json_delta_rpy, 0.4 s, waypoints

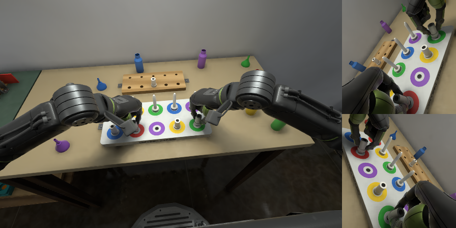R 395 -128 52, 0 2 -100, 82 57 1, 5, tips 16 31 124, 16 58 126, 7 45 63, -10 42 56, -22 42 51. L 391 77 53, 1 1 -100, -82 57 0, 5, tips 15 -32 124, 16 -60 125, 7 -45 63, -10 -43 56, -22 -41 51. Base. Camera 96 -8 485, 60 -6 -80, -10 -99 0

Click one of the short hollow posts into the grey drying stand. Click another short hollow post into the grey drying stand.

{"right": {"position": {"x": -1.2, "y": -0.1, "z": -4.9}, "grip": 0.00, "thumb": {"thumb_x": 1.9, "thumb_y": 11.0, "thumb_z": -3.0}, "index": {"index_x": 1.7, "index_y": -10.6, "index_z": -3.8}, "middle": {"middle_x": 0.0, "middle_y": 0.0, "middle_z": -0.2}, "ring": {"ring_x": -0.5, "ring_y": -0.5, "ring_z": 0.7}, "little": {"little_x": 0.7, "little_y": -0.8, "little_z": 0.6}}, "left": {"position": {"x": -0.2, "y": -0.2, "z": -4.9}, "grip": 0.00, "thumb": {"thumb_x": 1.1, "thumb_y": -9.0, "thumb_z": -2.1}, "index": {"index_x": 1.1, "index_y": 8.0, "index_z": -3.4}, "middle": {"middle_x": -0.1, "middle_y": 0.0, "middle_z": -0.1}, "ring": {"ring_x": -0.1, "ring_y": -0.2, "ring_z": -0.1}, "little": {"little_x": 0.8, "little_y": 0.8, "little_z": 0.7}}, "base": {"forward": -0.1, "left": 0.2, "turn_left": 0.0}}
